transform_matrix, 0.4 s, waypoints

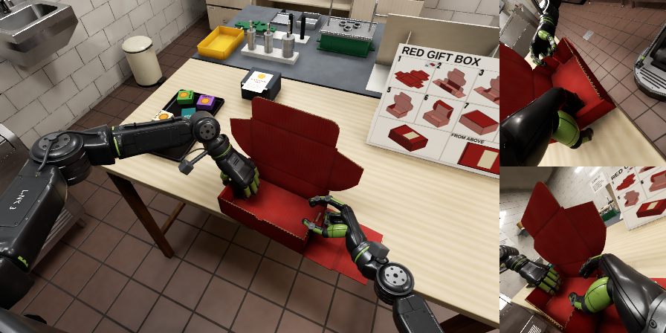R 517 -111 922, 0 96 -28, 99 3 10, 40, tips 23 23 124, 24 79 125, 9 78 125, -10 41 65, -21 39 58. L 538 105 876, 8 16 -98, 9 98 17, 34, tips 15 -22 124, 22 -71 125, 4 -71 125, -13 -72 122, -27 -74 109. Base. Camera 143 -159 1549, 56 31 -77, 42 -91 -5
right matrix: -0.103 0.995 0.002 0.517 0.278 0.026 0.960 -0.111 0.955 0.099 -0.279 0.922; gripper: 0.040; thumb: 0.023 0.023 0.124; index: 0.024 0.079 0.125; middle: 0.009 0.078 0.125; ring: -0.010 0.041 0.065; little: -0.021 0.039 0.058
left matrix: -0.992 0.093 0.080 0.538 0.105 0.981 0.162 0.105 -0.063 0.169 -0.984 0.876; gripper: 0.034; thumb: 0.015 -0.022 0.124; index: 0.022 -0.071 0.125; middle: 0.004 -0.071 0.125; ring: -0.013 -0.072 0.122; little: -0.027 -0.074 0.109
base: 0.000 0.000 0.000

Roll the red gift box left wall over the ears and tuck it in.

right matrix: -0.082 0.997 -0.006 0.515 0.274 0.029 0.961 -0.111 0.958 0.077 -0.276 0.910; gripper: 0.048; thumb: 0.015 0.016 0.124; index: 0.023 0.079 0.125; middle: 0.006 0.079 0.125; ring: -0.010 0.041 0.064
left matrix: -0.992 0.103 0.067 0.541 0.106 0.993 0.047 0.111 -0.062 0.054 -0.997 0.913; gripper: 0.036; thumb: 0.015 -0.021 0.124; index: 0.021 -0.072 0.125; middle: 0.004 -0.072 0.125; ring: -0.013 -0.073 0.122; little: -0.027 -0.075 0.109
